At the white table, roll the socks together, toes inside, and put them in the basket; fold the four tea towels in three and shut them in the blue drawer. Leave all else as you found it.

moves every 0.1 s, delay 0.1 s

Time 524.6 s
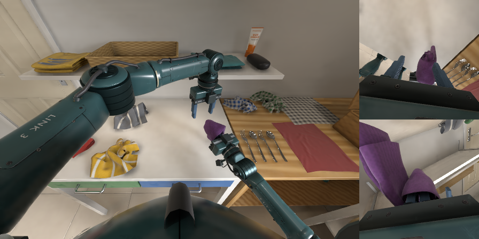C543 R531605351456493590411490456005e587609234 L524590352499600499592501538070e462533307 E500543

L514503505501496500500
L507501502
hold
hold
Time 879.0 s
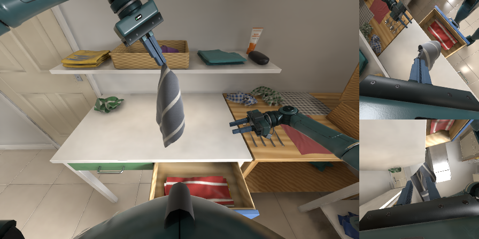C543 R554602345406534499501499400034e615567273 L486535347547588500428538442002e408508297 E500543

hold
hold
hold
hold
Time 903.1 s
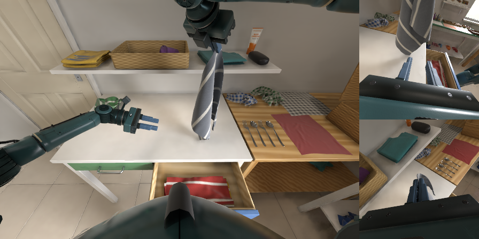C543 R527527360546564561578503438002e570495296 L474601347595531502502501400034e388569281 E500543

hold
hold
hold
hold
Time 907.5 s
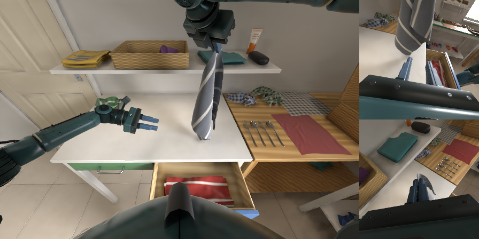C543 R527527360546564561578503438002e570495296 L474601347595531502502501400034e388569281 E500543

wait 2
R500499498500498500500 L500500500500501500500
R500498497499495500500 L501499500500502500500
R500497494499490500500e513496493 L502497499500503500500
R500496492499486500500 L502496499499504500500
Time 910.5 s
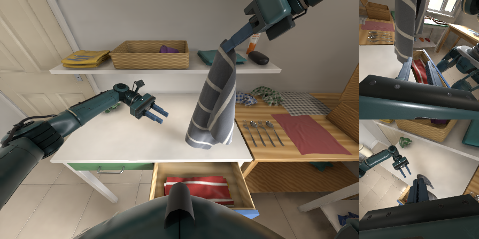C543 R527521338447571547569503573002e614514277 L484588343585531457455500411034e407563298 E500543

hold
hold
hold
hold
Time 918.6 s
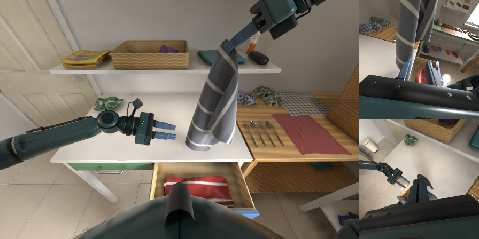C543 R527521337444571543563503578002e615515277 L494587325595531507508500400034e381562277 E500543

hold
hold
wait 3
L501497500
L503493500500501500500
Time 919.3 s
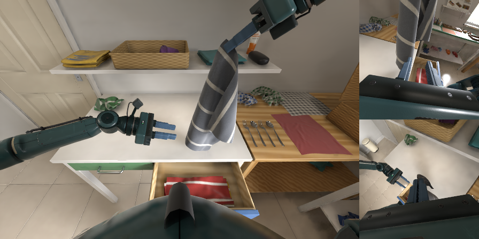C543 R527521337444571543563503578002e615515277 L495587325595531507508500400034e381562277 E500543

L506488500500503499500
L509483501500504498500
L510480501500504498500
L511478501500504498503
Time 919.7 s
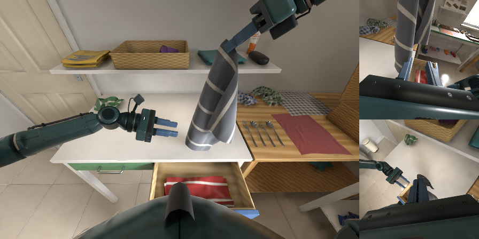C543 R527521337444571543563503578002e615515277 L497582325595529504504500400034e383561279 E500543

L511478501500504498500
L511478501500504498500e508493512
L511478501500505498500e508492512
L511478501500505497500
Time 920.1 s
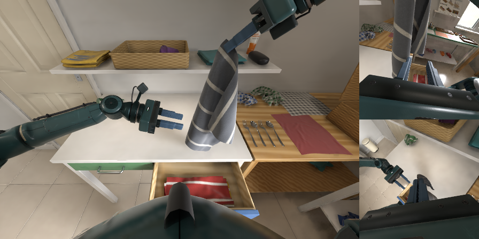C543 R527521337444571543563503578002e615515277 L501573325596527499499500400037e386559283 E500543

L511478501500504497500
L511479501500504498500
L511478501500504498500
L511479501500504498500
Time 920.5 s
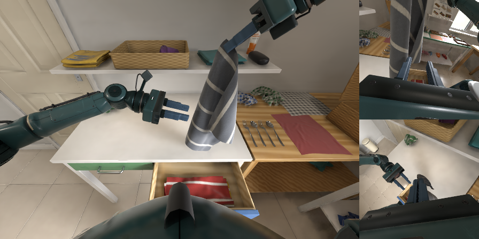C543 R527521337444571543563503578002e615515277 L506564326597523492492500400037e390558288 E500543

L514483501500503498500
L518487501500502499500
L521491502e515493513
R500500500 L523494502e516492513
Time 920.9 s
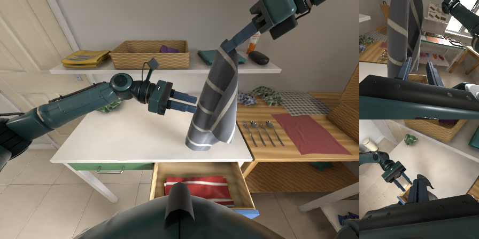C543 R527521337444571543563503578002e615515277 L512557326597521488487500401037e396556293 E500543

L524496501e517495512
L523497501e516495511
L523500500
L523502498
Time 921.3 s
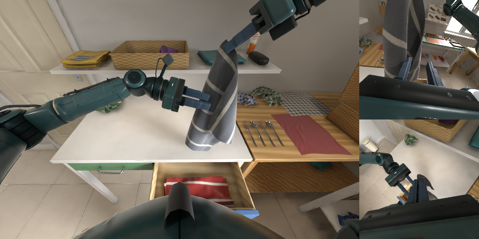C543 R527521337444571543563503578002e615515277 L522555327597521487487500401037e403554298 E500543

L523503497
L521503498
L515502499
L509502499
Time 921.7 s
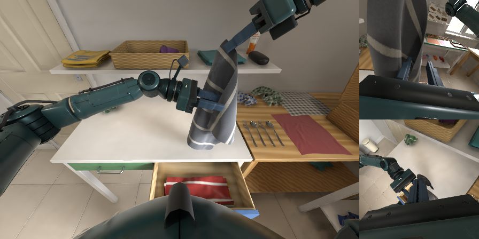C543 R527521337444571543563503578002e615515277 L531556326597521487487500401037e410554302 E500543

L504501499
hold
hold
L500500500
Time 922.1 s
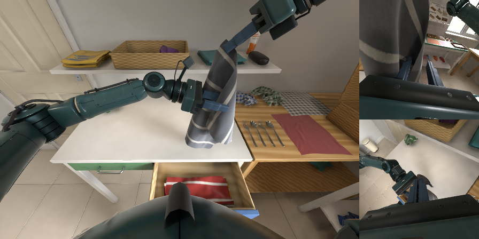C543 R527521337444571543563503578002e615515277 L534556326597521488487500401037e412554303 E500543

hold
hold
hold
hold
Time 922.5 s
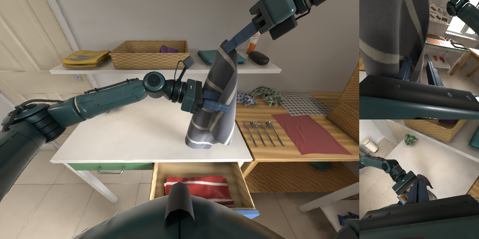C543 R527521337444571543563503578002e615515277 L534556326597521488487500401037e412554303 E500543

hold
hold
hold
hold
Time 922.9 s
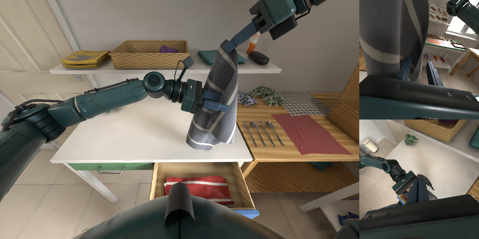C543 R527521337444571543563503578002e615515277 L534556326597521488487500401037e412554303 E500543

hold
hold
hold
hold
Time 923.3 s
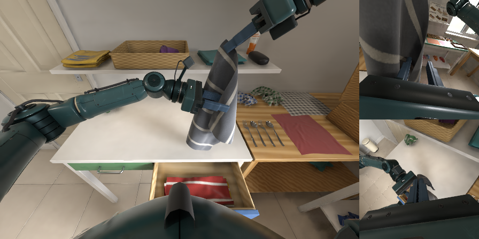C543 R527521337444571543563503578002e615515277 L534556326597521488487500401037e412554303 E500543

hold
hold
hold
hold
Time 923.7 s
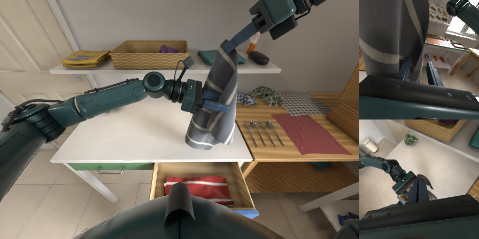C543 R527521337444571543563503578002e615515277 L534556326597521488487500401037e412554303 E500543

hold
hold
hold
hold
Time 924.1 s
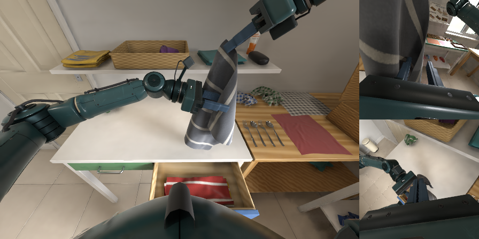C543 R527521337444571543563503578002e615515277 L534556326597521488487500401037e412554303 E500543

hold
hold
hold
hold
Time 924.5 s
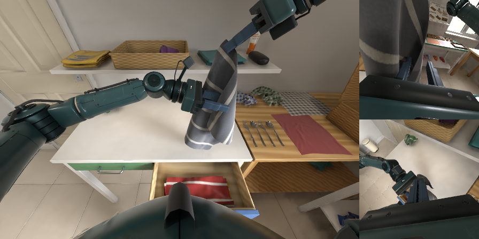C543 R527521337444571543563503578002e615515277 L534556326597521488487500401037e412554303 E500543

hold
hold
hold
hold
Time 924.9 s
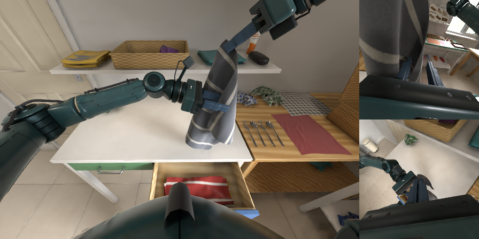C543 R527521337444571543563503578002e615515277 L534556326597521488487500401037e412554303 E500543

hold
hold
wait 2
L500502500500501500497
L500504499500501500485
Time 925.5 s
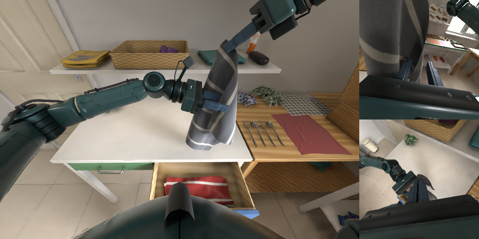C543 R527521337444571543563503578002e615515277 L534556326597521488487500401037e412554303 E500543

L501508498
L501511498500500499491
L500513498e499506498
L499513498500500500497e498505498
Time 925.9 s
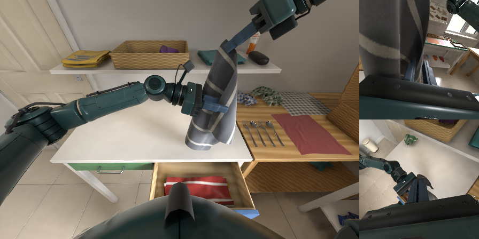C543 R527521337444571543563503578002e615515277 L534559325597521487486500401016e412556302 E500543

L499514498e499506498
L499514498
L499513499
L498514499
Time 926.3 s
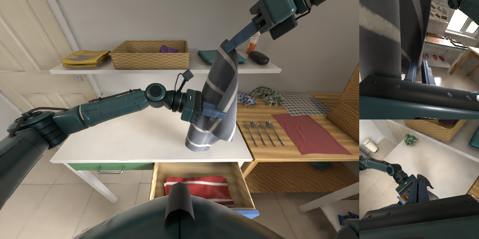C543 R527521337444571543563503578002e615515277 L534565324597521487486500401013e411559301 E500543

L498514499
L497513499
L497513499
L497514499
